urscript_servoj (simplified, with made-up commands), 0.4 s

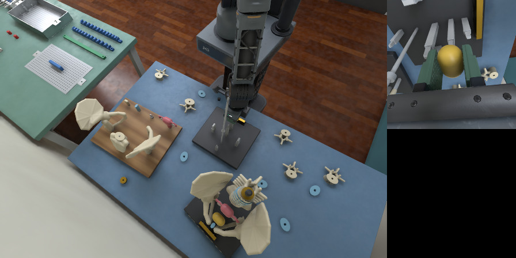R joints -39 39 123 0 18 -56, 343 228 152, 0 0 -100, -100 -10 0, 31. Torso joints 582. Base. Camera 696 382 868, -26 -31 -91, -65 76 -7
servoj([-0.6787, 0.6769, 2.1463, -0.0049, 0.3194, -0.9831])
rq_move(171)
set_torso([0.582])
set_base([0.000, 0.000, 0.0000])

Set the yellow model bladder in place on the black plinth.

servoj([-0.6715, 0.7358, 2.1291, 0.0306, 0.2769, -1.0237])
rq_move(252)
